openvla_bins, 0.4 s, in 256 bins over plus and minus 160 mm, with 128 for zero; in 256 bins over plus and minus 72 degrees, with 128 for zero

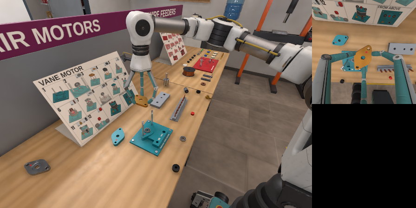R -62 -22 645, -3 79 61, 83 -32 46, 57, tips 0 -38 199, 29 16 199, -29 16 199. Base. Camera 1377, 4 -79 -61

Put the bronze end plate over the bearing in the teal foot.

134 136 110 131 60 76 61 128 128 128 130 128 128 128 128 128 128 128 128
